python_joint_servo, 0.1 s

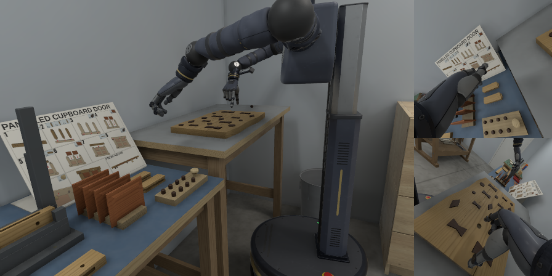R joints 90 73 -112 117 115 -47 -56, 384 -228 919, -6 2 -100, 9 100 2, 70, tips 15 -13 123, 15 101 125, 6 44 75, -10 40 66, -22 39 59. L joints 65 89 -76 122 58 -52 45, 467 385 973, 0 0 -100, -100 0 0, 0, tips 64 -96 80, 23 -81 105, 5 -84 111, -13 -78 106, -32 -69 91. Torso joints 724. Base. Camera 92 1173 1133, 30 -91 -27, -95 -30 -5
right.servo_j([1.566, 1.273, -1.946, 2.050, 2.000, -0.813, -0.984])
right.gripper.move(0.070)
right.move_thumb(0.015, -0.013, 0.123)
right.move_index(0.015, 0.101, 0.125)
right.move_middle(0.006, 0.044, 0.075)
right.move_ring(-0.010, 0.040, 0.066)
right.move_little(-0.022, 0.039, 0.059)
left.servo_j([1.129, 1.545, -1.319, 2.133, 1.015, -0.908, 0.778])
left.gripper.move(0.000)
left.move_thumb(0.064, -0.096, 0.080)
left.move_index(0.023, -0.081, 0.105)
left.move_middle(0.005, -0.084, 0.111)
left.move_ring(-0.013, -0.078, 0.106)
left.move_little(-0.032, -0.069, 0.091)
torso.move(0.724)
base.move(0.000, 0.000, 0.000)

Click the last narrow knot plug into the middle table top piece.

right.servo_j([1.561, 1.320, -1.933, 2.030, 2.042, -0.852, -1.018])
right.gripper.move(0.055)
right.move_thumb(0.015, 0.002, 0.124)
right.move_index(0.015, 0.093, 0.125)
right.move_little(-0.021, 0.039, 0.059)
left.servo_j([1.130, 1.546, -1.318, 2.136, 1.013, -0.910, 0.780])
left.move_thumb(0.064, -0.097, 0.079)
left.move_middle(0.004, -0.084, 0.111)
left.move_little(-0.032, -0.069, 0.092)
